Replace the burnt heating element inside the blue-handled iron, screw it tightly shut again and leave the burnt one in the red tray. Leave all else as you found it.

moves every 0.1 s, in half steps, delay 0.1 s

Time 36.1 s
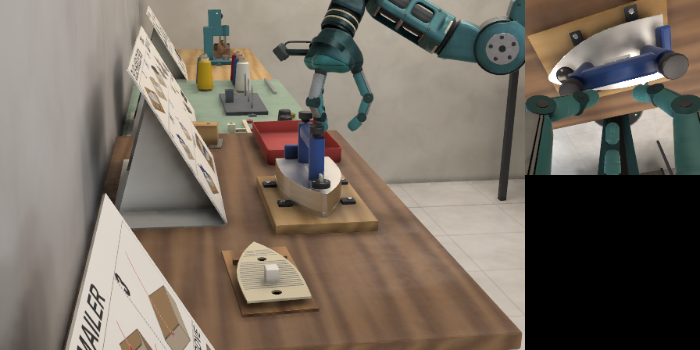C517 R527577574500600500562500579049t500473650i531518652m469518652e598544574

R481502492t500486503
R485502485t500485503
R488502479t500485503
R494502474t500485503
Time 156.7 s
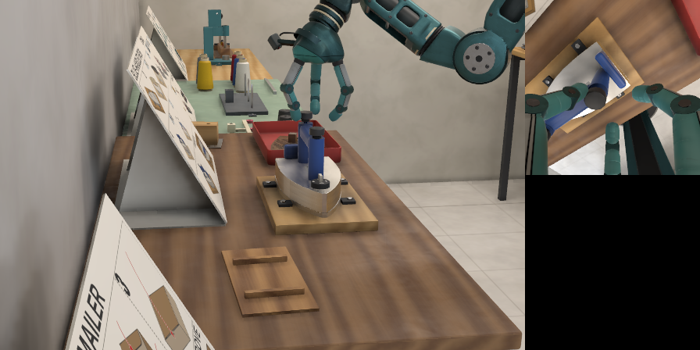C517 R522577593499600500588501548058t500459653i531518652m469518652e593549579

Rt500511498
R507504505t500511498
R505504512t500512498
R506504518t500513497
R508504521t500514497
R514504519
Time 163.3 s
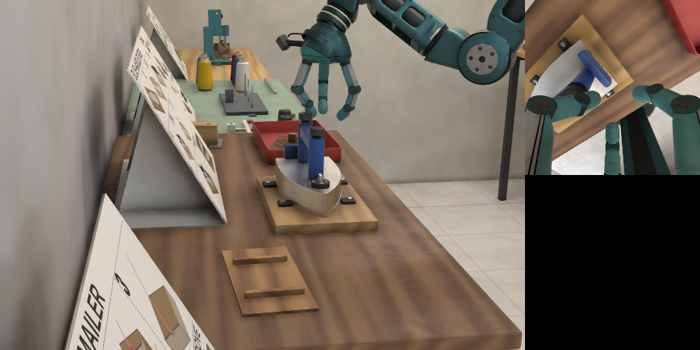C517 R526577598499600500588500548047t500476649i531518652m469518652e595550581

R507502491t500489503
R505502487t500489503
R502502482t500488503
R496502478t500488503
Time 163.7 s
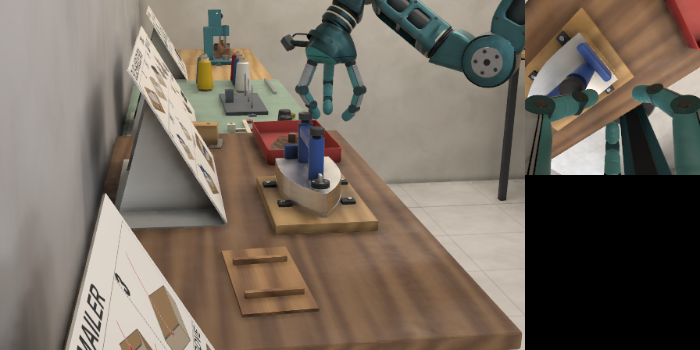C517 R528577597499600500588500548049t500472650i531518652m469518652e597551579

R490502479t500487503
R484504483t500485503
R479504490t500484503
R476504496t500483503
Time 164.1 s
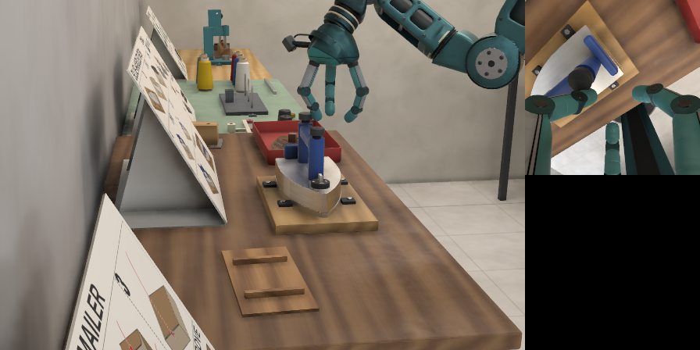C517 R529577593500600500588500548050t500471651i531518652m469518652e597551578

R472504501t500482503
R472504507t500486502
R477502514
R485500513t500500501
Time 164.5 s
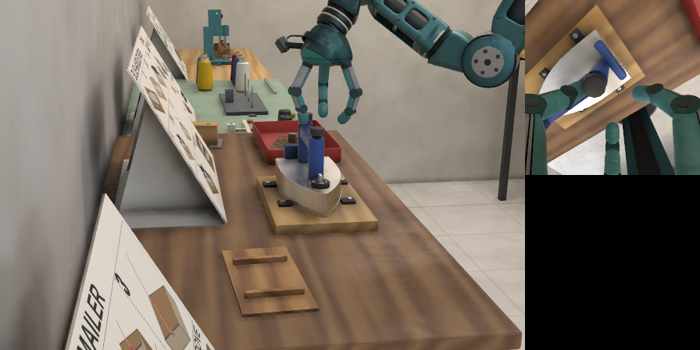C517 R525578591500600500587500549061t500454654i531518652m469518652e595550578

R493498511t500509499
R497498510t500511498
R499498512t500511498
R503500516t500512498
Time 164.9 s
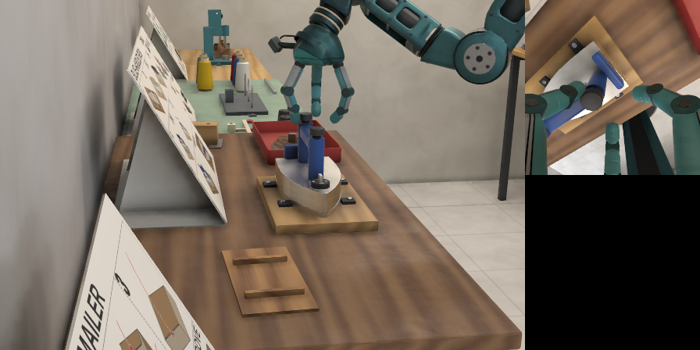C517 R522578594500600500588500548060t500455654i531518652m469518652e593549580

R508502517t500512498
R514500517t500513497
R519500512t500514497
R523500506t500515496
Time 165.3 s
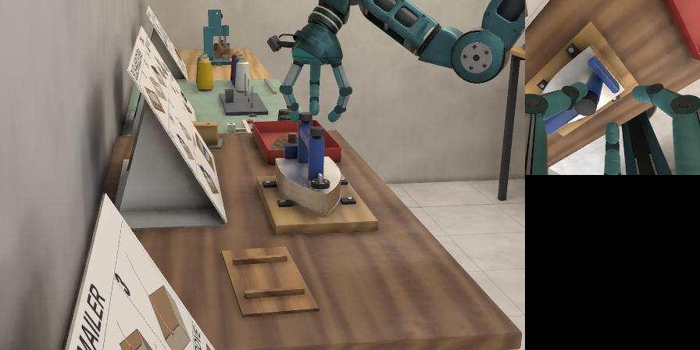C517 R522578597499600500588501548059t500458654i531518652m469518652e593549581

R526500498t500515496
R525500490t500511497
R519500486t500505499
R513500487t500499501
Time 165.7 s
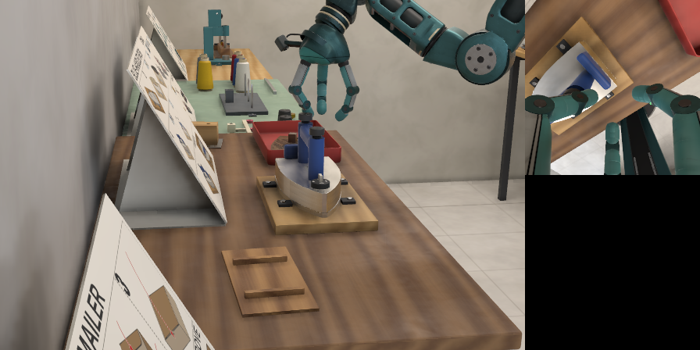C517 R526578598499600500588500547048t500473649i531518652m469518652e595550581

R507502489t500493502
R503502490t500491503
R501502486t500489503
R498502482t500488503
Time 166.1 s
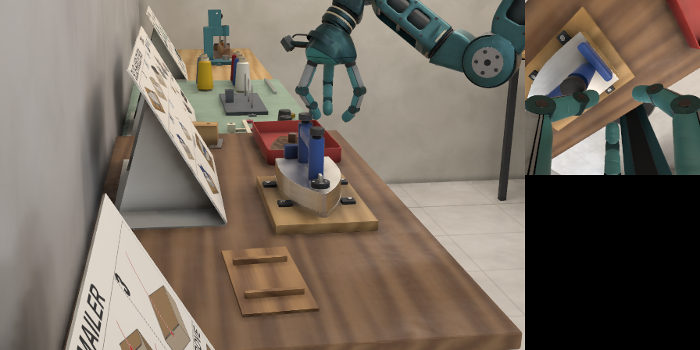C517 R528578596499600500588500548048t500473650i531518652m469518652e597551579

R492502481t500487503
R486502481t500486503
R481502488t500485503
R477504494t500484503
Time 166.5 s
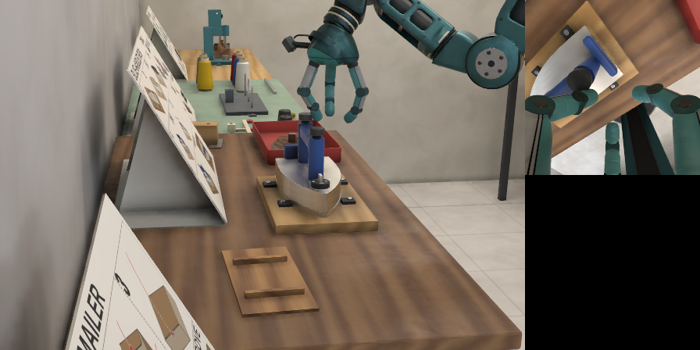C517 R529578593500600500588500548050t500471651i531518652m469518652e597551578

R474504500t500483503
R471502509t500483503
R475502514
R481504516
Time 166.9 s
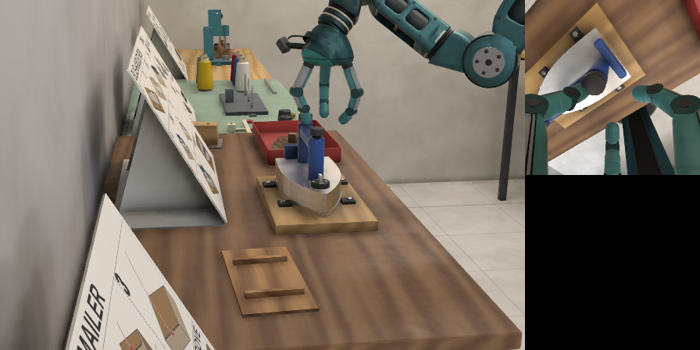C517 R525578591499600500587501549060t500456653i531518652m469518652e595550578

R491500511t500503500
Rt500509499
Rt500510498
Rt500511498
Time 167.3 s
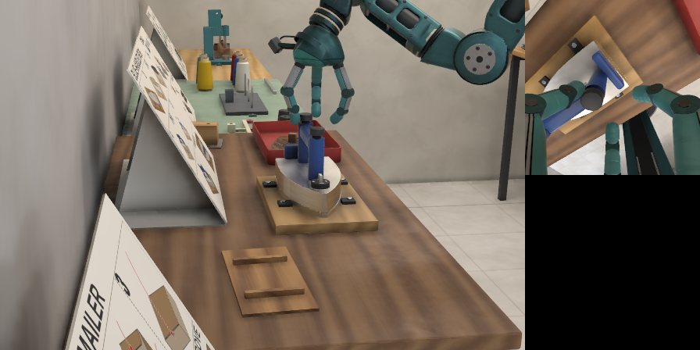C517 R523578594500600500588500548061t500454654i531518652m469518652e593549579

Rt500512498
R503500506t500512498
R503498512t500512498
R505498516t500513497
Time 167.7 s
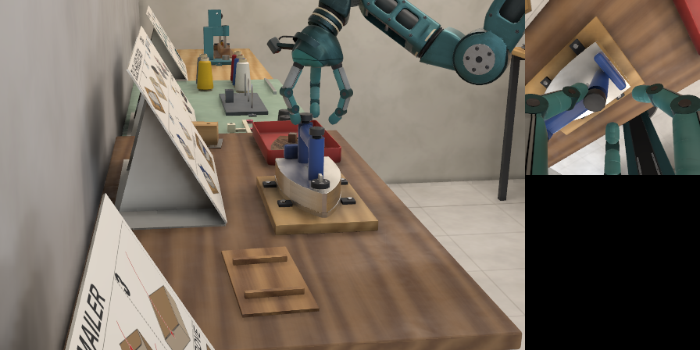C517 R522578593500600500588500548058t500459653i531518652m469518652e593549579

R508500517t500514497
R512500519t500515496
R516500519t500516496
R521498512t500516496
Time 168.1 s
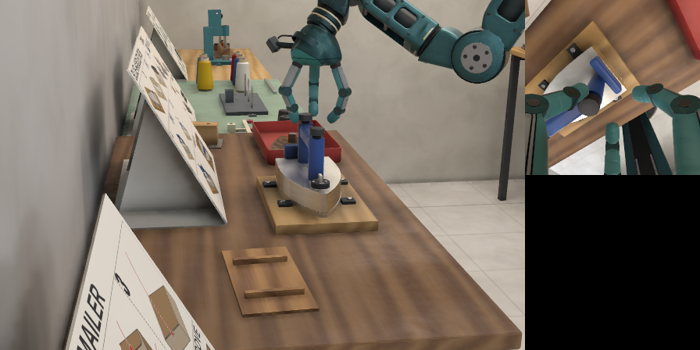C517 R521578596499600500588501548057t500459653i531518652m469518652e593549580

R526498504t500514496
R526500498t500508498
R520500494t500501500
R513500493t500493502
